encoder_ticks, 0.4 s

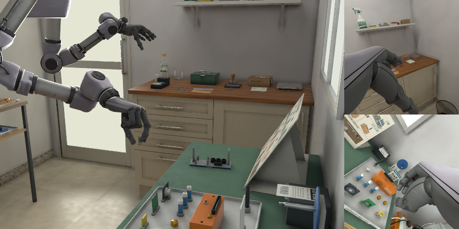R joints -43 16 112 -53 -51 71, 244 -446 218, 7 -44 -89, 81 -50 31, 16, tips 15 31 125, 22 63 125, 5 62 125, -11 40 66, -27 37 60. L joints -15 9 140 -18 -62 56, 437 332 452, 62 -13 -77, -64 -65 -41, 96, tips 15 13 123, 26 -106 124, 5 -107 125, -16 -106 122, -40 -102 103. Torso joints 712. Base. Camera 85 -1405 550, 26 93 -26, 96 -27 -1
1559,2236,3325,1447,1466,2855,16,15,31,125,22,63,125,5,62,125,-11,40,66,-27,37,60,1881,2149,3640,1846,1343,2690,96,15,13,123,26,-106,124,5,-107,125,-16,-106,122,-40,-102,103,712,0,0,2048

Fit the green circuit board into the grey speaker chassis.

1559,2234,3325,1446,1468,2856,17,15,31,124,22,63,125,5,63,125,-11,40,66,-27,37,60,1881,2151,3640,1845,1342,2692,96,15,13,123,26,-105,124,5,-107,125,-16,-106,122,-40,-102,103,712,-7,-51,2117
